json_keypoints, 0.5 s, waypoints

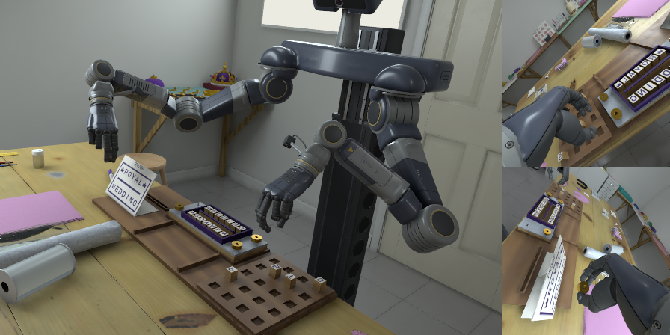R 576 -338 147, 0 0 -100, 32 95 0, 20, tips 15 29 124, 24 63 125, 6 64 125, -10 41 58, -22 41 52. L 405 149 107, 5 0 -100, -99 10 -5, 28, tips 15 -25 125, 23 -68 125, 6 -68 126, -10 -40 66, -21 -39 59. Base. Camera 1062 742 530, -66 -69 -32, -74 66 10
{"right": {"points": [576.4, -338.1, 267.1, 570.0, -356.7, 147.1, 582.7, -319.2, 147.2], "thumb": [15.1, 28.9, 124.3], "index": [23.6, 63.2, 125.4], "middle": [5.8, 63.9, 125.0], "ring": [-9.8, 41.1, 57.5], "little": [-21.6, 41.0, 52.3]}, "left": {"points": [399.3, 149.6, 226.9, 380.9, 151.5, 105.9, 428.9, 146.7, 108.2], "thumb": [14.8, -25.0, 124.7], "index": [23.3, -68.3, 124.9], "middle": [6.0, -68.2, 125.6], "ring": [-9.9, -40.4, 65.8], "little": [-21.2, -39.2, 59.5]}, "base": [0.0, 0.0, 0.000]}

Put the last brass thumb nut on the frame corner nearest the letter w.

{"right": {"points": [500.6, -253.8, 279.7, 498.4, -266.0, 159.7, 502.6, -241.5, 159.7], "thumb": [16.1, 36.6, 122.2], "index": [23.0, 59.7, 124.4], "middle": [5.9, 60.9, 124.1], "ring": [-10.3, 42.8, 55.5], "little": [-21.4, 41.5, 51.3]}, "left": {"points": [395.7, 104.7, 200.8, 379.2, 101.5, 79.6, 426.3, 109.9, 82.4], "thumb": [14.9, -25.0, 124.8], "index": [23.4, -68.3, 125.4], "middle": [6.0, -68.1, 125.6], "ring": [-9.9, -40.9, 65.4], "little": [-20.9, -39.1, 59.5]}, "base": [0.0, 0.2, 0.000]}
